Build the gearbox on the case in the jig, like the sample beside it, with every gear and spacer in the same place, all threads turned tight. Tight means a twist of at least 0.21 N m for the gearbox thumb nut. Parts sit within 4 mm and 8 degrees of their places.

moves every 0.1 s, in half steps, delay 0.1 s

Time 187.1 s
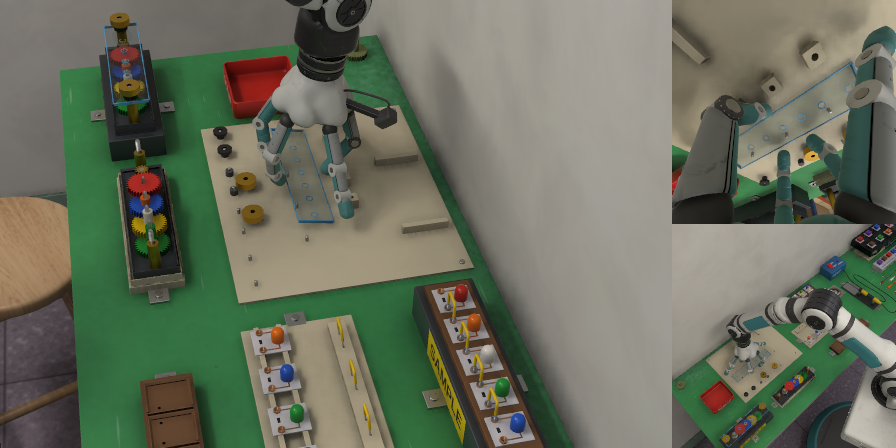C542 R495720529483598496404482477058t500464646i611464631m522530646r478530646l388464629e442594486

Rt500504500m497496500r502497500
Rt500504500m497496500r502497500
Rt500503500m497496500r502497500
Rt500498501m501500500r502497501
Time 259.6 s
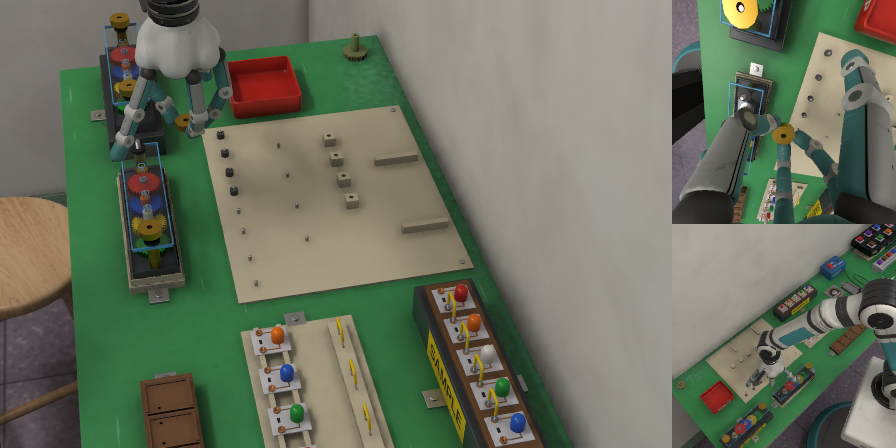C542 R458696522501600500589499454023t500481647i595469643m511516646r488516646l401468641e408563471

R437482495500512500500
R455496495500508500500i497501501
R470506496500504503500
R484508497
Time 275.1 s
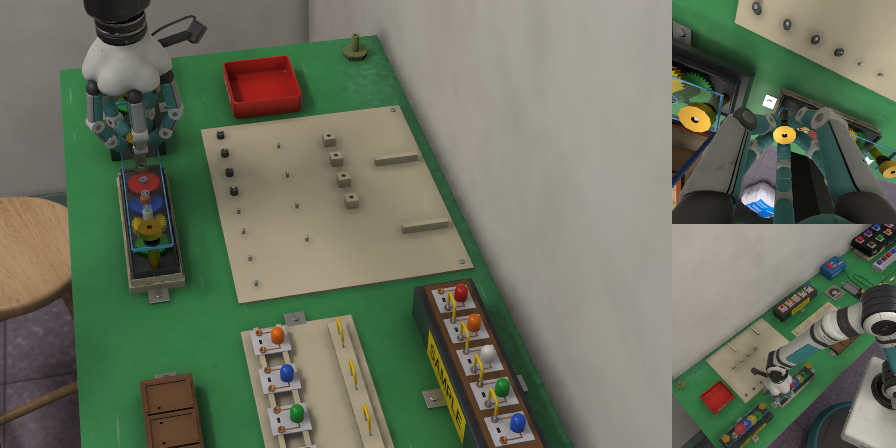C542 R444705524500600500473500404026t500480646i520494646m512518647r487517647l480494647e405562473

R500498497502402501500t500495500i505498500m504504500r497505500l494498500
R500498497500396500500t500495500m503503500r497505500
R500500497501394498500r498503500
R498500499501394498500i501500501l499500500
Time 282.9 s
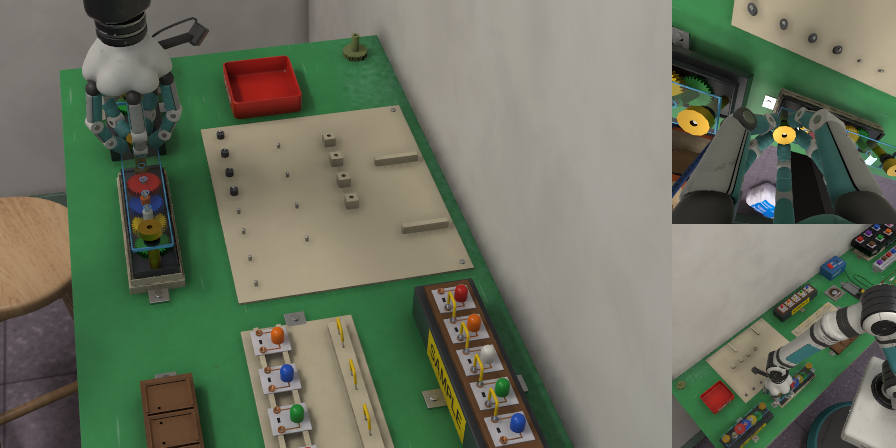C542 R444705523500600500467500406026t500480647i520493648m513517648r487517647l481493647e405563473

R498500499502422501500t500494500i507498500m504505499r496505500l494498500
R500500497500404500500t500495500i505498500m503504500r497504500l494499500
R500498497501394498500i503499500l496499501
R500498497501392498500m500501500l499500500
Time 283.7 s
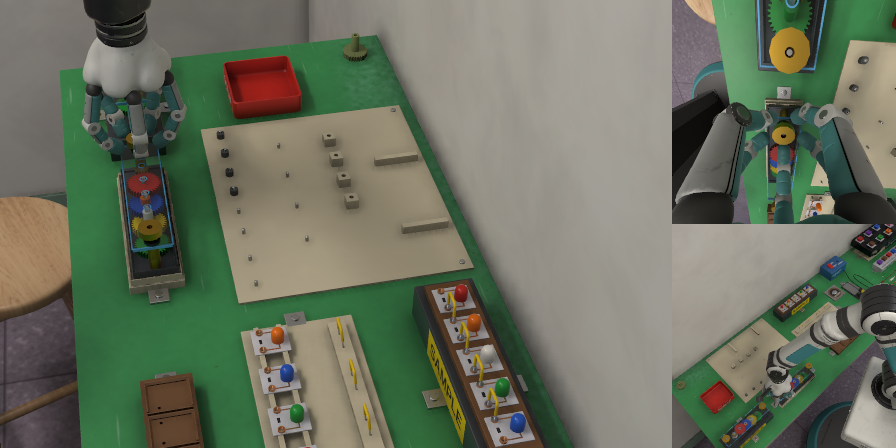C542 R444705524500600500585500447037t500474646i526492647m516522647r484522646l475492646e405563473

R500498497500394500500
R500498497500392500500
R500498497500392500500
R500498497500394500500
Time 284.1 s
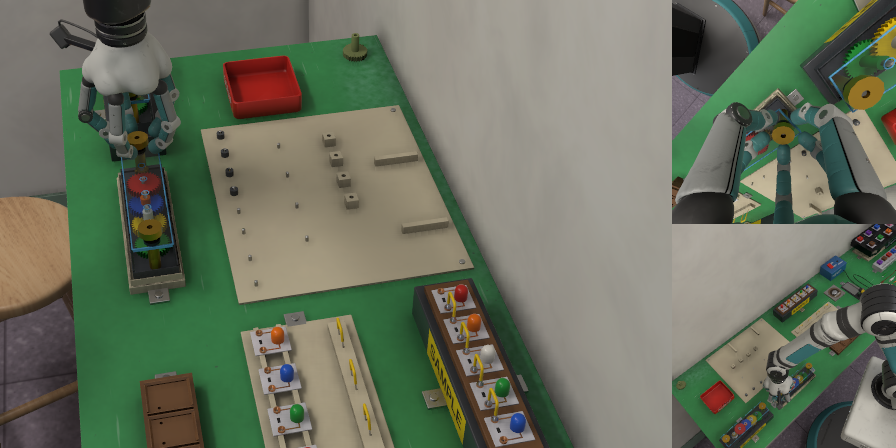C542 R444705524500600500597500524037t500474646i526492647m516522647r484522646l475492646e405563473

R500498497500394500500
R500498497500394500500
R500498497500394500500
R500498497500392500500
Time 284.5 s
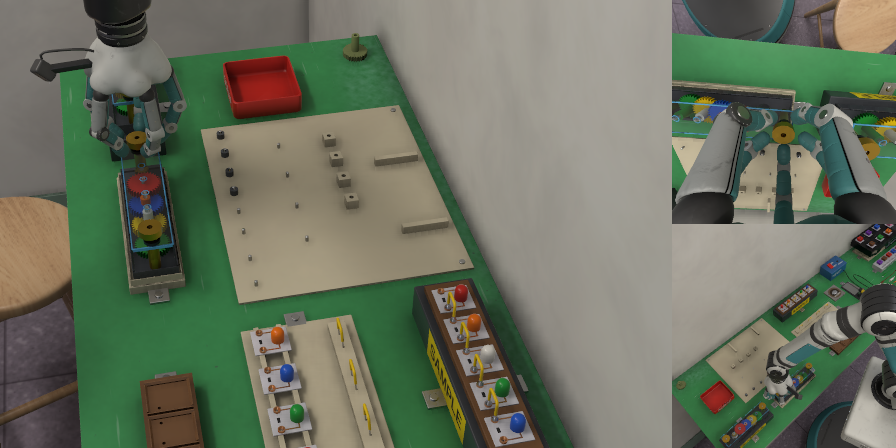C542 R444705523500600500551500586037t500474646i526492647m516522647r484522646l475492646e405563473

R498498499500392500500
R498500499500394500500
R500500497501394498500
R500498497501394498500
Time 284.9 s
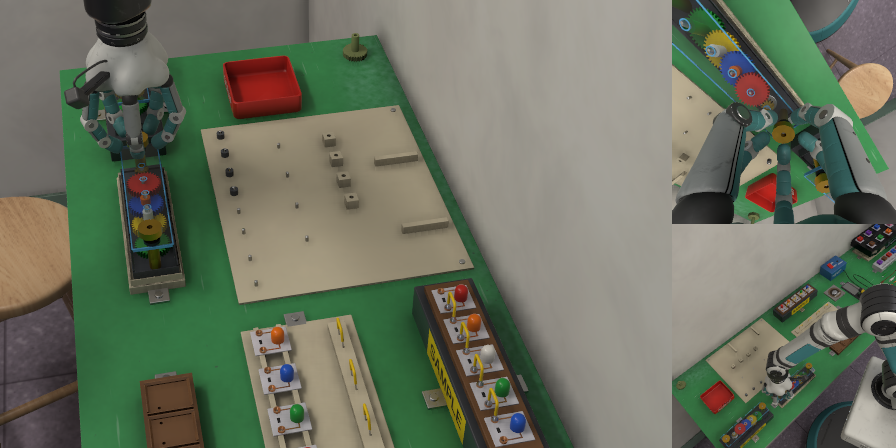C542 R444705524500600500473500596037t500474646i526492647m516522647r484522646l475492646e405563473

R500496497500394500500
R500498497500392500500
R500500497500392500500
R500498497500394500500
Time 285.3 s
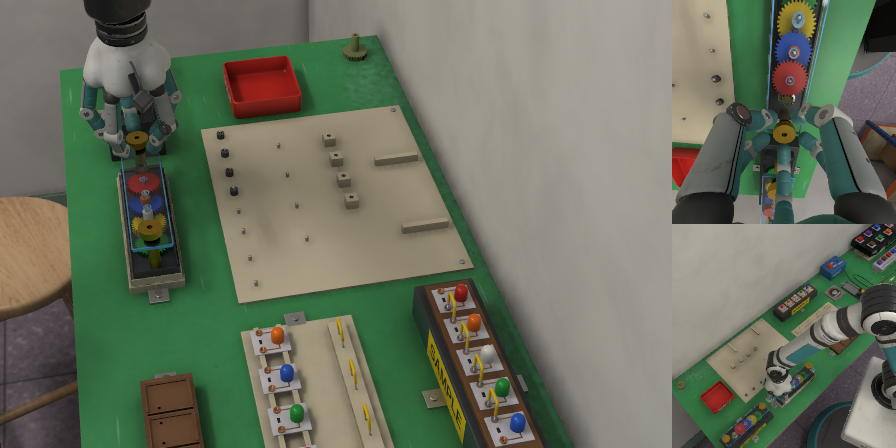C542 R444705524500600500412500548037t500474646i526492647m516522647r484522646l475492646e405563473

R498498499500394500500
R500498497500396500500
R500498497501412498500
R500498497501432498500
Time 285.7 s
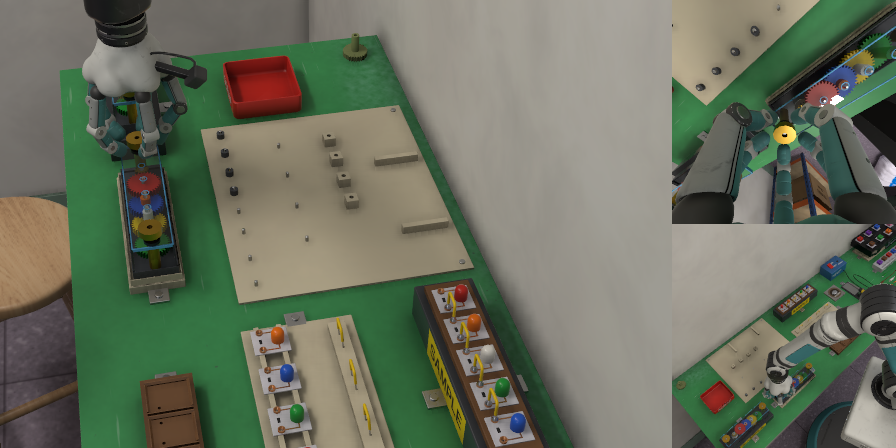C542 R444705524500600500404500471037t500474646i526492647m516522647r484522646l475492646e405563473

R500498497500462500500
hold
hold
hold
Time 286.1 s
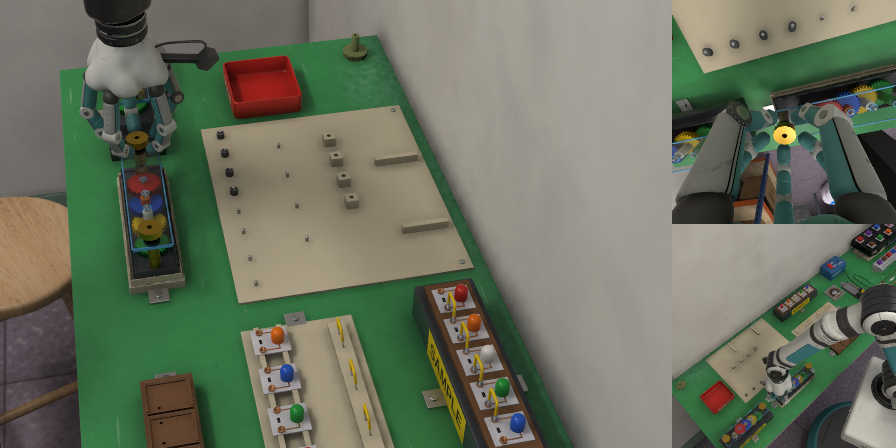C542 R444705524500600500418500442037t500474646i526492647m516522647r484522646l475492646e405563473

Rt500503500i496501500m498497500r502498500l503501500
Rt500505500i494502500m497496500r503497500l504502500
Rm497496500r503497500l504502500
R498498499500502500500t500505500i494502499m497496500r503496500l504501500
Rt500505500i494502499m497496500r503496500l505501500
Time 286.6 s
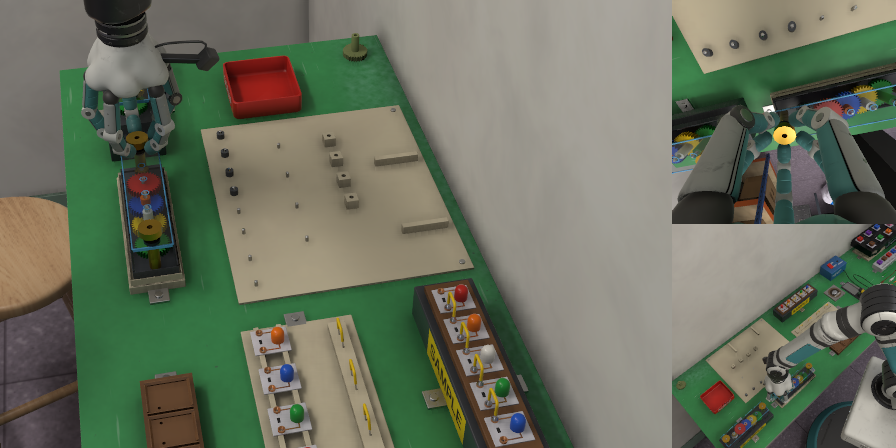C542 R444705523500600500418500442030t500478646i521493647m513519647r486519646l478493646e405563473

R500498497500506500500t500505500i499500499r503496500l505501500
R500498497500528500500t500499500m500500499r500499500l505502500
R500500497500554500500t500503498i495502498m497496497r502497498l503501498
R500500497500580500500t500507496i489504495m493491494r505492495l508502495
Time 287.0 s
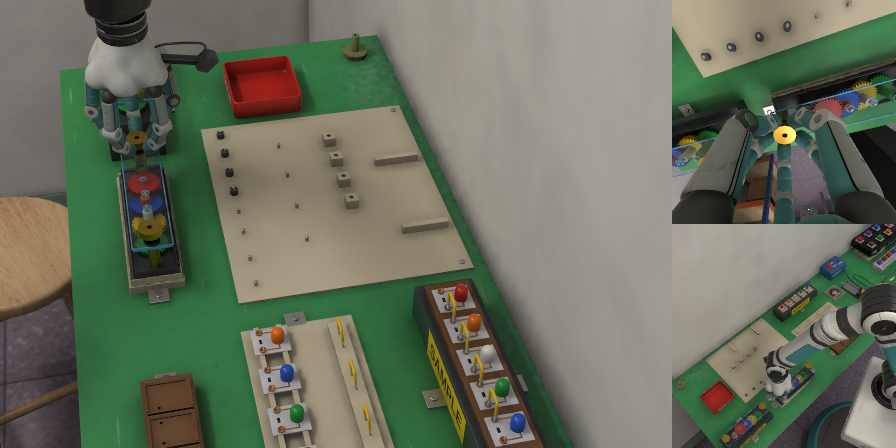C542 R444705524500600500413500451026t500481647i520493647m513517648r488517647l482494647e405563473

R500498497500596500500t500509496i487505494m491489494r507490494l510503494
R498498499501604498500t500509496i487505494m491489494l511503494
R498498499501606498500t500510495i486505493m490488493r508490494l512503494
R498498499502608501500t500511495i484505492m489487492r509489493l513503493
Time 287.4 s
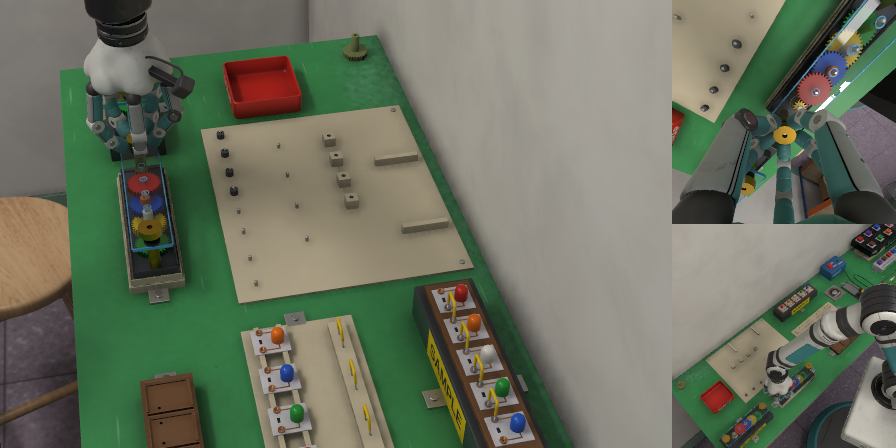C542 R444705523500600500401500516023t500481647i519494647m512516647r488516646l483494646e405563473

R498498499502608501500t500512494i484506491m489487491l514504492
R498498499500606500500
R498498499500606500500
R498498499500608500500i484505491
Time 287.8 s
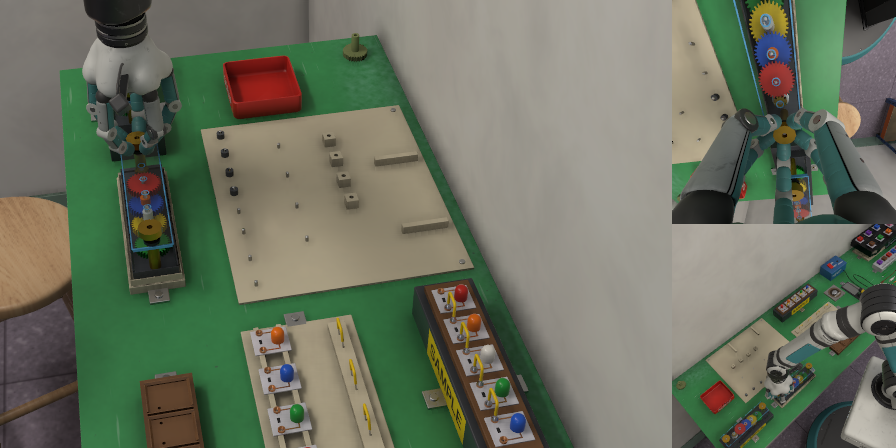C542 R444705523500600500442500582022t500481647i519494647m512515647r488515646l483494646e405563473

R498498499500608500500
R500498500501606498500
R500498500503606500500
R500498500503606500500
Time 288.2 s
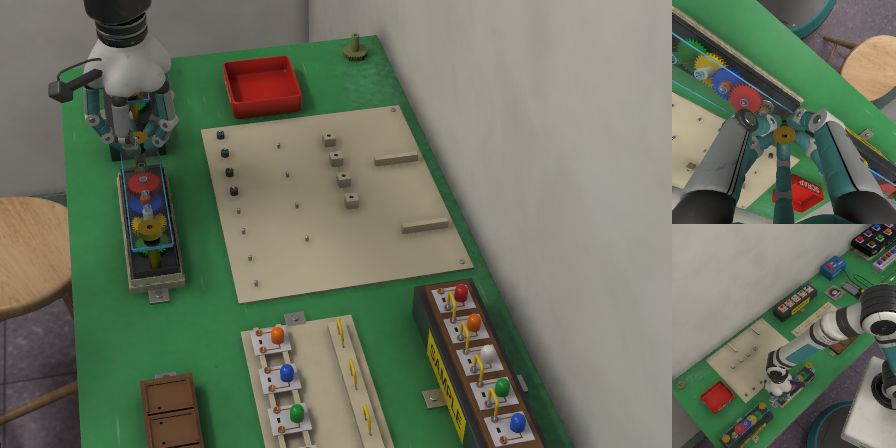C542 R444705523500600500519500598022t500481647i518494647m512515647r488515646l483494646e405563473

R500498500500606500500
R500498500500608500500m490488492r510490493
R500498500500608500500
R500498500503606500500
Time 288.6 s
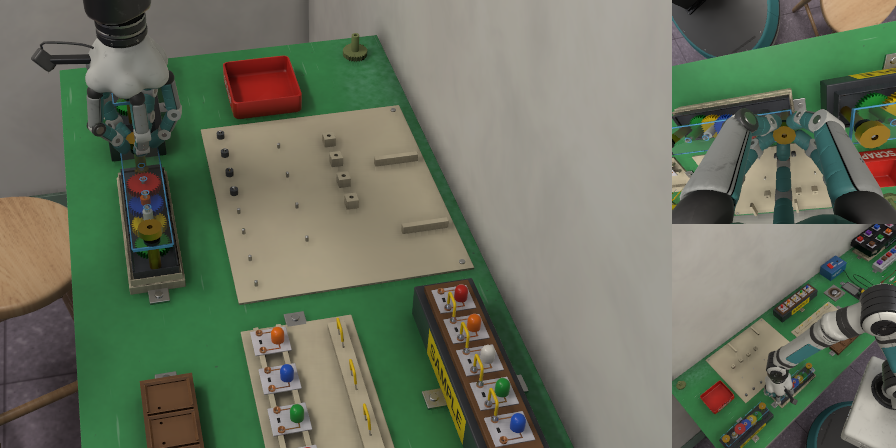C542 R444705523500600500584500555022t500481647i518494647m512515647r488515646l483494646e405563473

R500498500501606498500
R500498500500608500500
R500498500500606500500
R501498498501606498500r511490492l515503492
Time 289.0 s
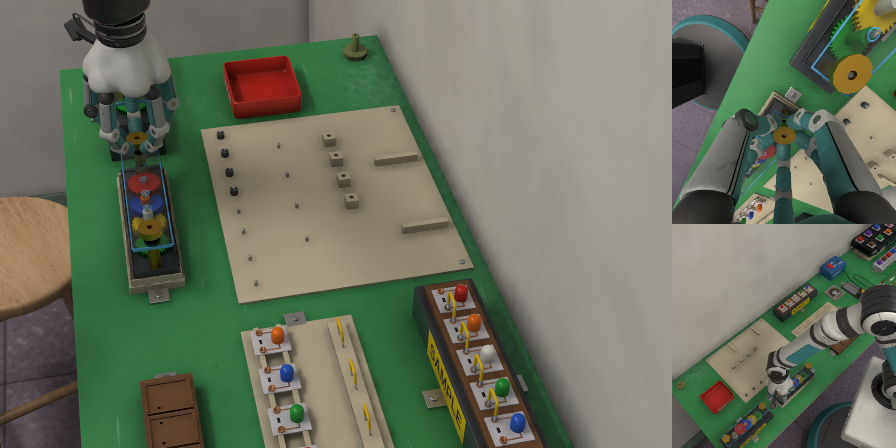C542 R444705523500600500598500478023t500482647i518494646m512516647r488515646l482494646e405563473

R501498498501608498500
R501498498502608501500
R501498498502606501500
R501498498500606500500
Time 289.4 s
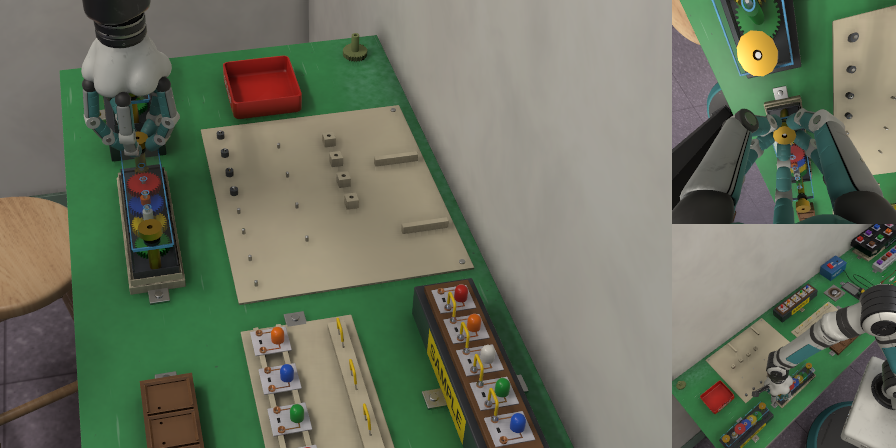C542 R444705523500600500544500410023t500482647i518494646m512516647r488516646l483494646e405563473

R501498498500604500500
R500500497500588500500
R500498497500568500500
R500498497500538500500
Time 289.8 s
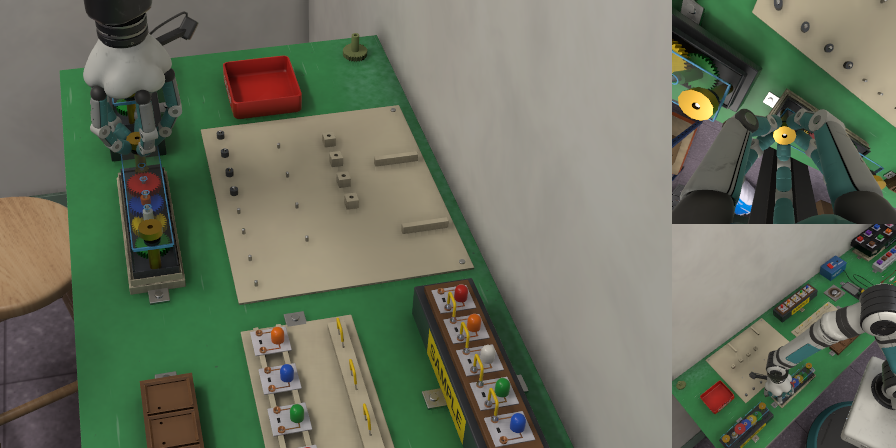C542 R444705524500600500481500402023t500482647i518494646m512516647r488516646l483494646e405563473

Rt500510495i487503494m491489494r510492494l512503494
Rt500508496i489502495m492491495r509494495l510502495
R500498497500500500500
Rt500510495i487503494m491489493r510492494l512503494
Rt500509496i488503495m492491494r508493495l510502495
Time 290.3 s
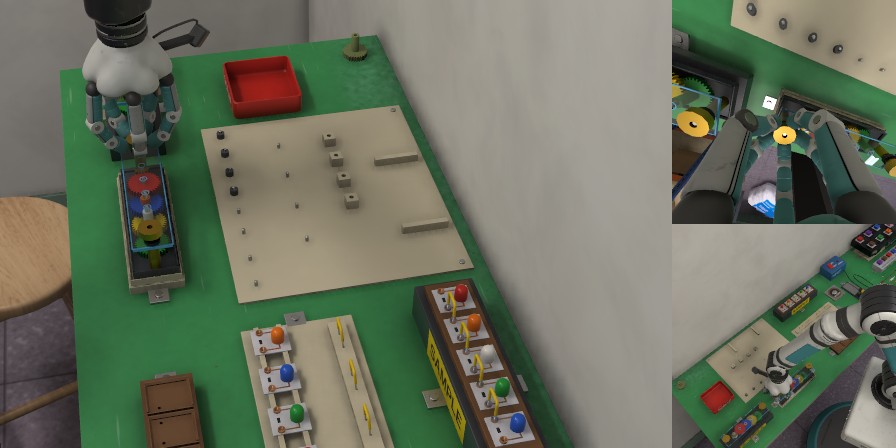C542 R444705524500600500465500406023t500481647i519494647m512516647r488516646l482494646e405563473

Rt500507497i491502496m494493496r506495496l508502496
Rt500502499i497501499m498498499r502498499l503501499
R500500497500498500500t500499500i500500499m500501500r500501500l499500500
Ri501500500
R500500497500494500500t500499500m501501500r500501500
R500500497501472498500i501499500l499499500
R500498497501448498500t500497500i503499500m502502500r499503500l497499500
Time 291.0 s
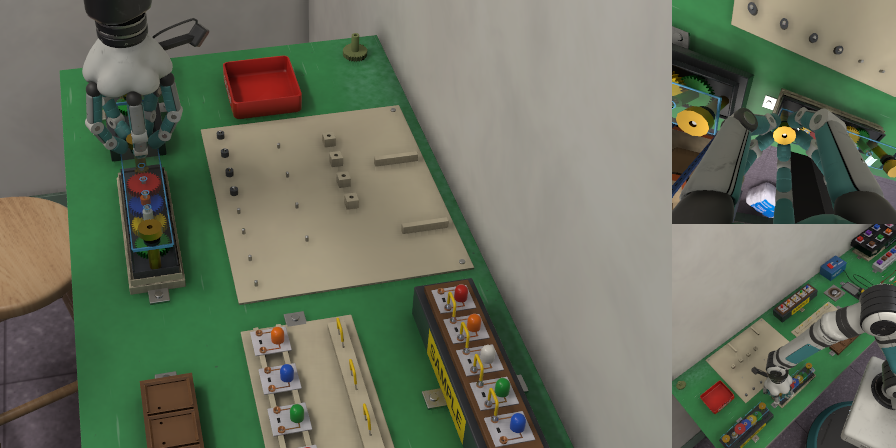C542 R444705523500600500467500406027t500480647i520494647m513518648r487518647l481494647e405563473

R500498497500422500500t500494499i506498499m503505499r497506499l494498499
R500498497500402500500m503504499r497504499
R498498499500394500500i503499500r498502500l497499500
R498498499500394500500t500499500m501501500
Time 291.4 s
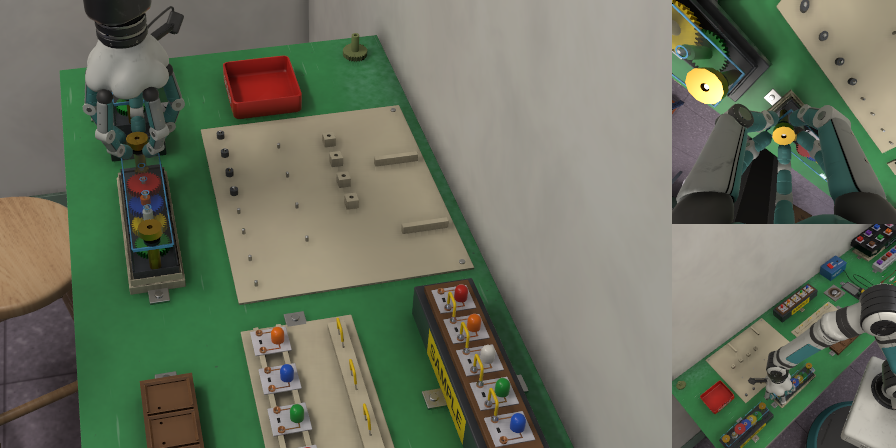C542 R444705523500600500521500402036t500475646i524492646m515521647r485522646l476492646e405563473

R500498497500394500500
R500498497500394500500r500499500
R500498497500394500500
R500498497500392500500
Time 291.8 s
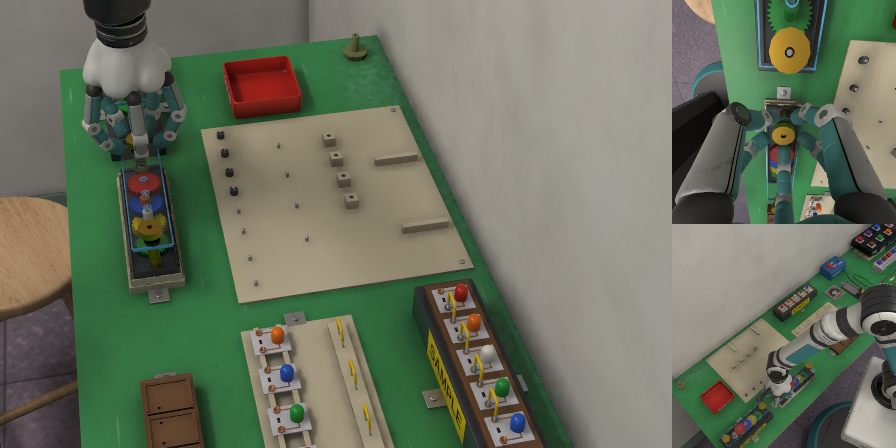C542 R444705524500600500585500447038t500474646i526492647m516522647r484522646l475492646e405563473

R500498497500392500500
R500498497500394500500
R500498497500394500500
R500498497500394500500
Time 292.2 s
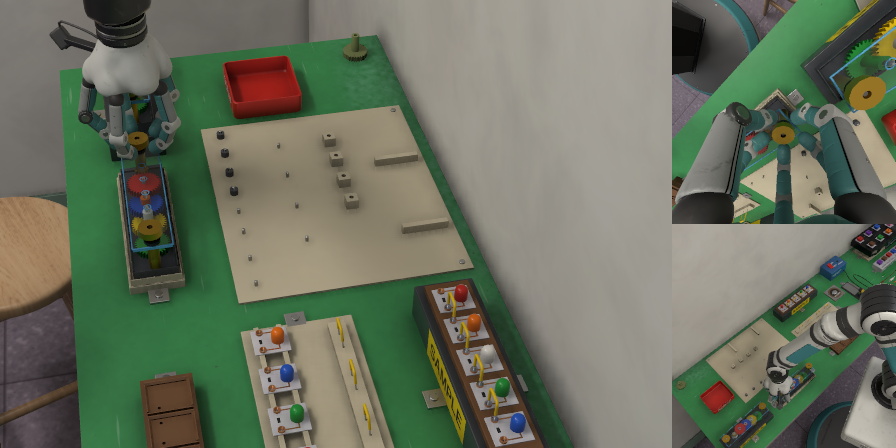C542 R444705523500600500597500524038t500474646i526492647m516522647r484521646l475492646e405563473

R498500499500394500500
R498500499500394500500
R500498497500392500500
R500498497500392500500
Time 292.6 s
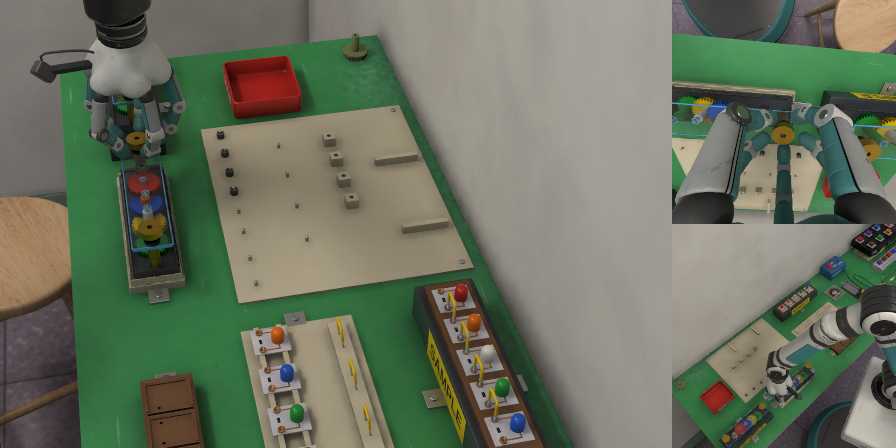C542 R444705524500600500551500586038t500474646i526492647m516522647r484521646l475492646e405563473

R500498497500394500500
R500498497500394500500
R500498497500394500500
R500498497501394498500
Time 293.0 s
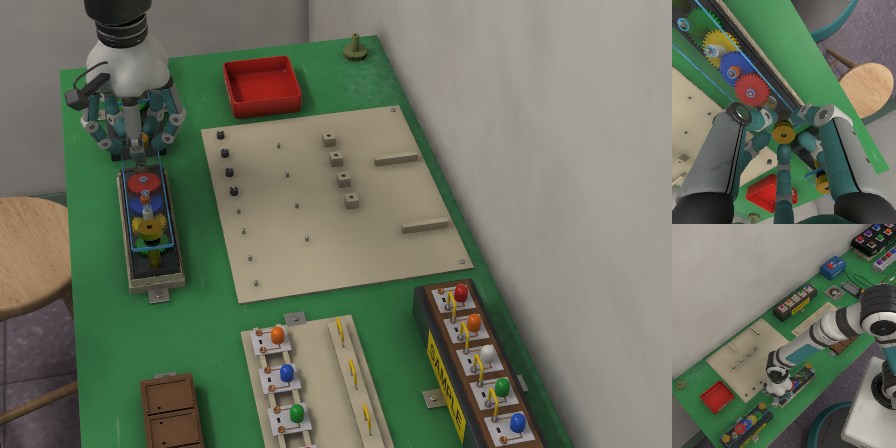C542 R444705523500600500473500596038t500474646i525492647m516522647r484521646l475492646e405563473

R498498499501392498500
R498498499500392500500
R500498497500394500500
R500498497500394500500
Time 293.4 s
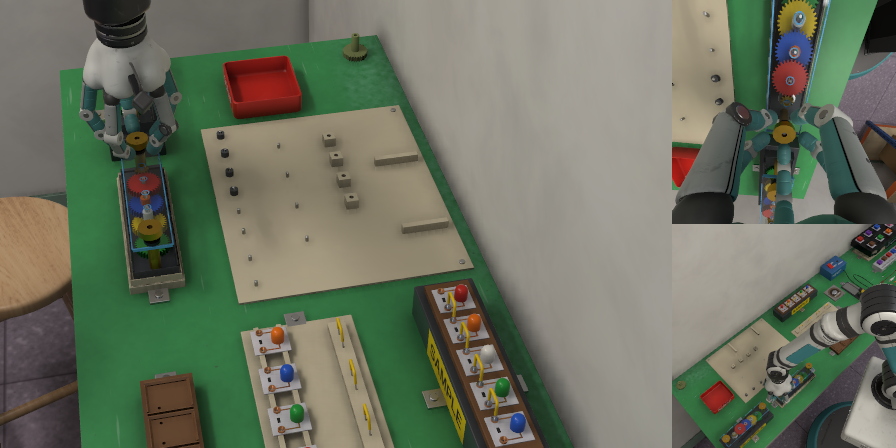C542 R444705524500600500412500547038t500474646i525492647m516522647r484521646l475492646e405563473

R500498497500394500500
R500498497500396500500
R500498497501412498500
R500498497501432498500
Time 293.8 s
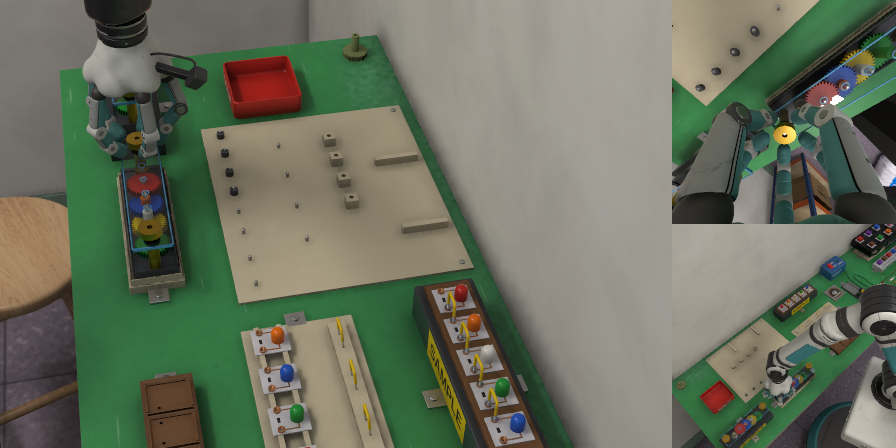C542 R444705524500600500404500471038t500474646i525492647m516522647r484521646l475492646e405563473

R500498497500462500500
hold
R500500497500498500500
hold
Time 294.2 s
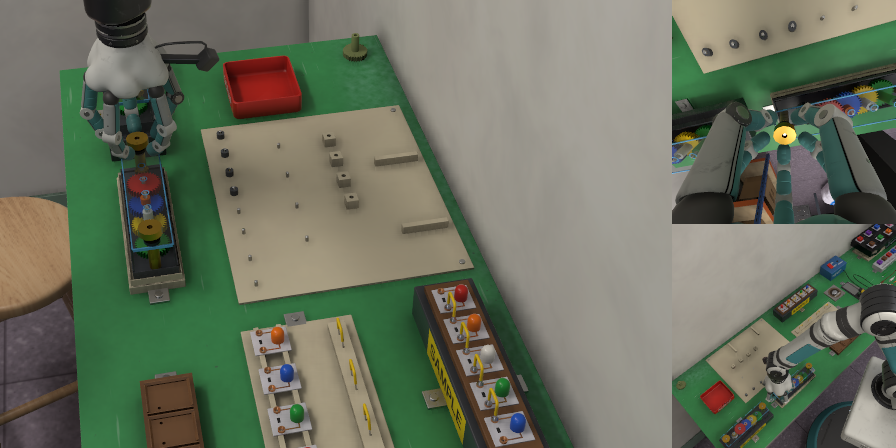C542 R444705524500600500418500442038t500474646i525492647m516522647r484521646l475492646e405563473

R498498499t500501500i498501500m499499500r501499500l501501500
R498498499500502500500t500504500i495502500m497496500r503496500l504502500
Rt500504500i495502500
R500498497500502500500t500504500i494502500m497496500r503496500l504501500
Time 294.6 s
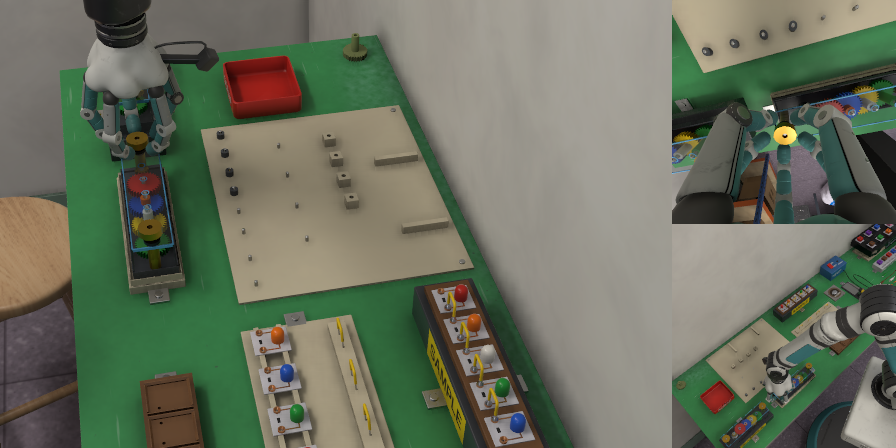C542 R444705524500600500418500442033t500476646i523493647m515520647r486519647l477493646e405563474

Rt500504500i494502500m497496500r503496500l504501500
R500498497502502501500t500504500i494502499m497496500r503496500l504501500
R500498497502506501500t500504500i499500499m500499499r501500500l504501500
R500498497500528500500t500499500m500500499r500500499l502501500
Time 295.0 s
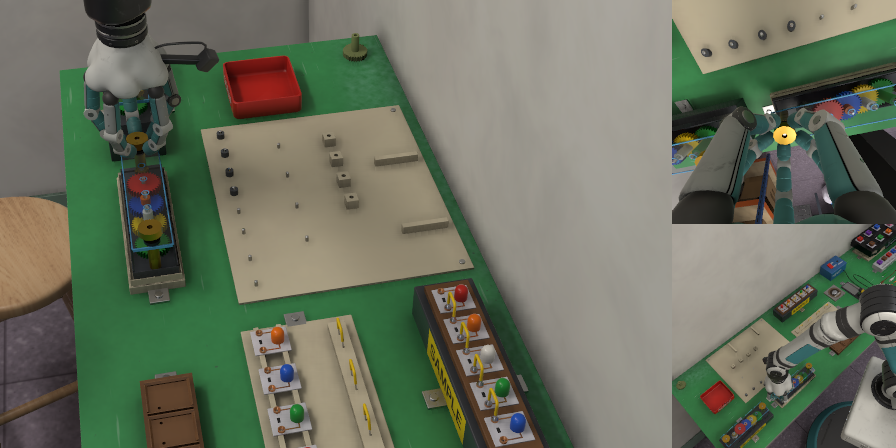C542 R444705523500600500418500443026t500480647i519494648m513517648r488517647l481494647e405563473

R498500499500554500500t500504498i491503496m495493496r505494496l506502497
R500500497500578500500t500507496i486505493m491489494r507489494l510502494
R500498497500596500500t500508496i486506493l510502494
R498498499500606500500t500508496i486507493m491489494r507489494l512502494
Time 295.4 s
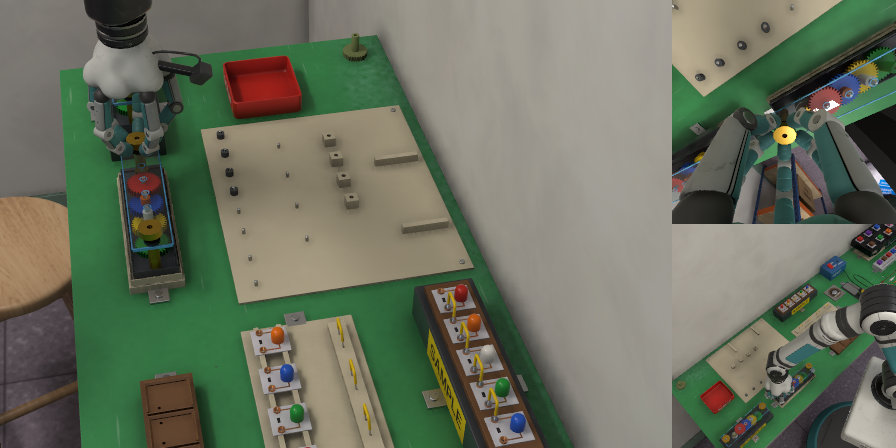C542 R444705523500600500403500477024t500481646i518493647m513516647r489516646l482495646e405563473

R498498499500608500500t500509495i485507492m490488493r508488493l513503493
R498498499500606500500t500511494i483508490m489487491r509488492l515503492
R500498500500606500500
R501498498500608500500m490488492
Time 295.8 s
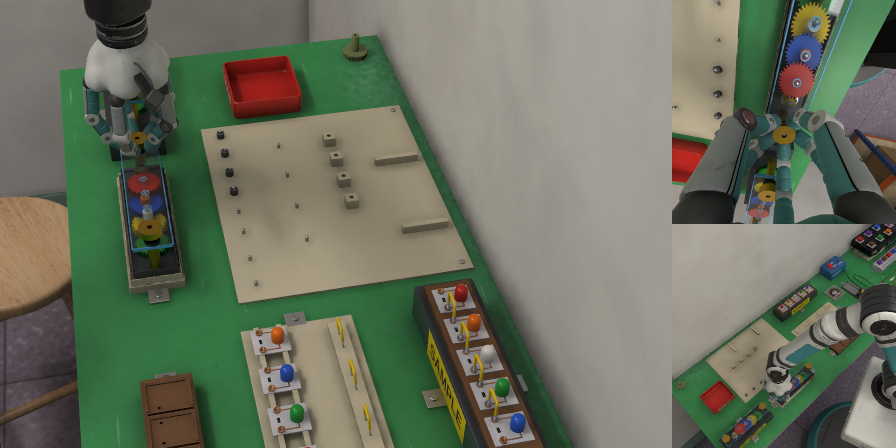C542 R444705523500600500421500561022t500481646i518493647m512515647r489515646l482494646e405563474

R501498498501608498500i484508491
R498498499501606498500
R498498499500606500500
R500498500502606501500
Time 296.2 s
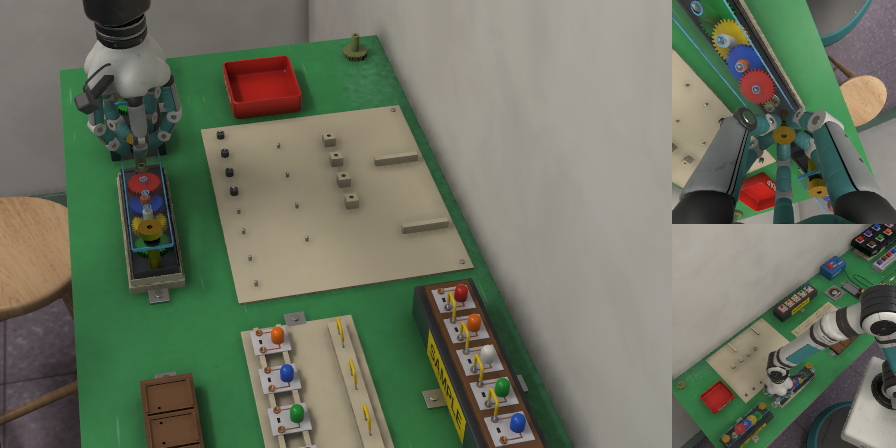C542 R444705523500600500479500598022t500481646i518493647m511515647r488515646l482494646e405563473

R500498500502606501500
R500498500500608500500
R500498500500608500500
R500498500500606500500
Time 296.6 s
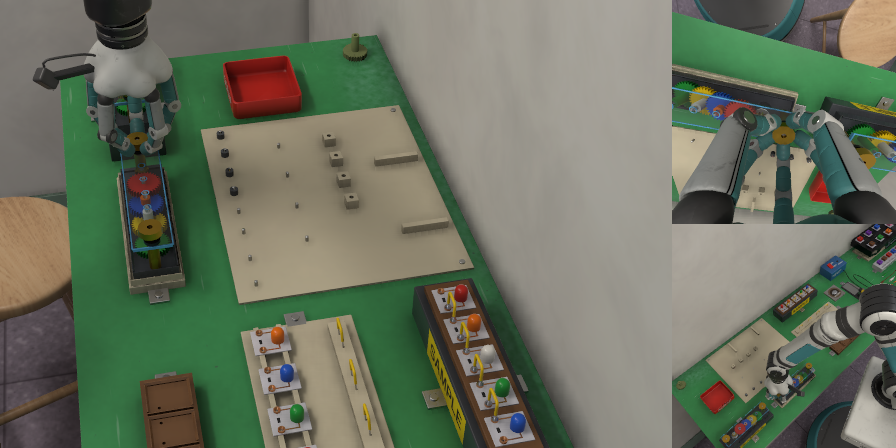C542 R444706523500600500555500583022t500481646i518494647m511515647r488515646l482494646e405563474

R501498498500606500500
R500498500501608498500r510489493l516502492
R498498499501608498500
R500498497500606500500
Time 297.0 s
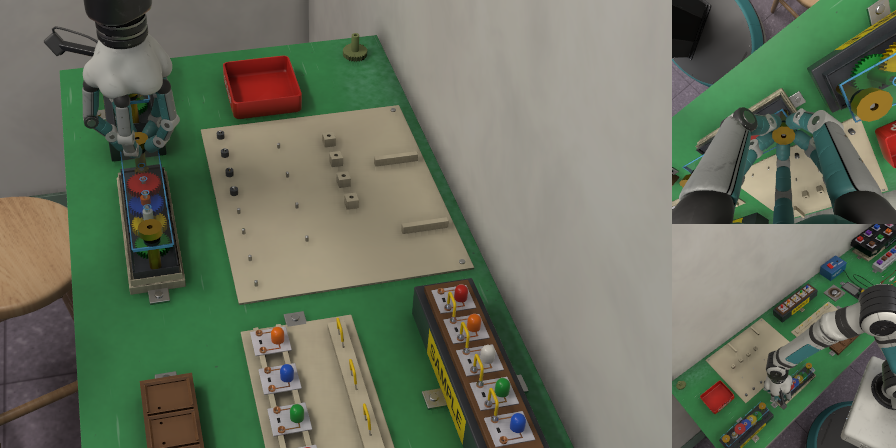C542 R444706523500600500598500518022t500481646i517494647m511516647r488515646l482494646e405563474

R501498498502606501500
R501498498502606501500
R500498497500608500500
R498498499500608500500
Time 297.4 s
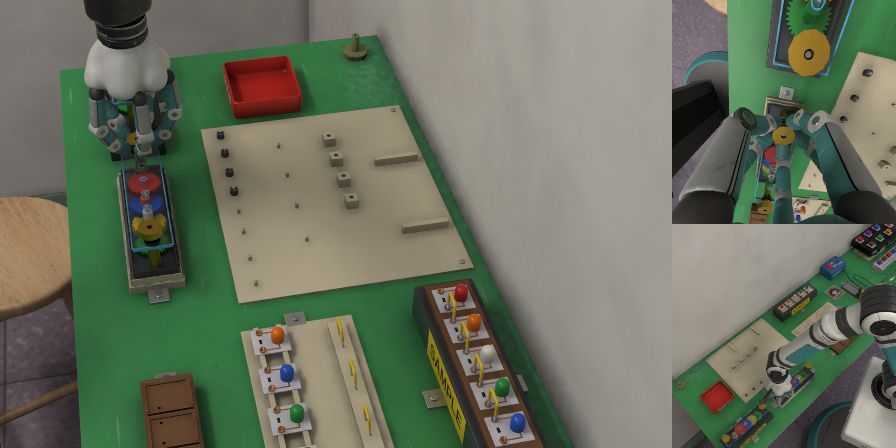C542 R444706523500600500582500442023t500481646i517494647m511516647r488515647l482494646e405563474

R498498499501606498500
R500498497501606498500
R498498499500604500500t500510495m491487492r512488492l516503491
R498498499500588500500
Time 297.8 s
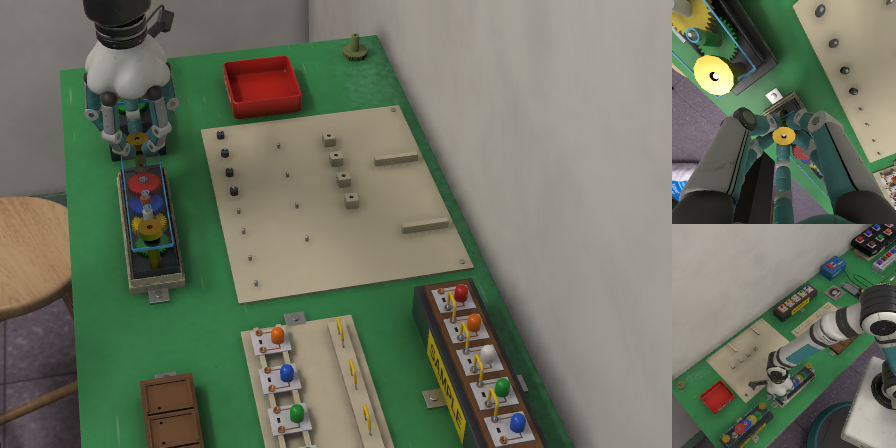C542 R444706523500600500516500401023t500481646i518495647m511516647r488515647l482494646e405563474

R500498497500568500500
R500498497502538501500
Rt500509496i486506493m492489493r509490493l514502493
R500498500501502498500t500507496i489505494m493491494r508492494l511501494
